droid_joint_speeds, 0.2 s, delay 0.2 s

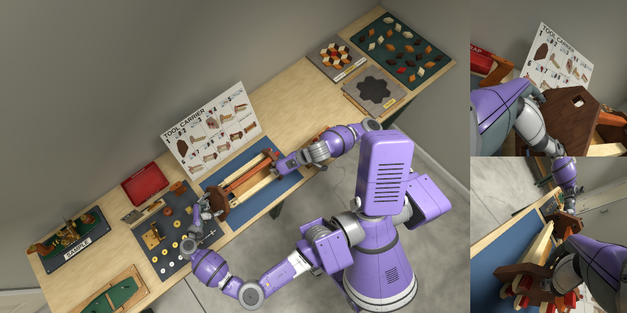R joints 117 6 -66 110 65 -74 -13, 434 187 131, 49 11 -86, -22 98 1, 13, tips 16 35 124, 23 62 124, 4 63 123, -10 40 66. L joints 152 110 -114 80 152 -68 -7, 404 496 106, 19 -91 -38, -98 -21 0, 54, tips 14 -1 125, 14 -95 126, 6 -44 63, -11 -43 56. Torso joints 295. Base. Camera 77 443 1349, 36 -8 -93, -39 -92 -8

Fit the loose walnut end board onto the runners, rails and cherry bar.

[0.00, 0.00, 0.00, 0.00, 0.00, 0.00, 0.00, 1.00, 0.000, 0.000, 0.000, 0.000, 0.000, 0.000, 0.000, 0.000, 0.000, 0.000, 0.000, 0.000, -0.01, 0.00, -0.04, 0.09, 0.01, 0.07, -0.02, 0.60, 0.000, 0.000, 0.000, 0.000, 0.000, 0.000, 0.000, 0.000, 0.000, 0.000, 0.000, 0.000, 0.000, 0.000, 0.000, 0.00]
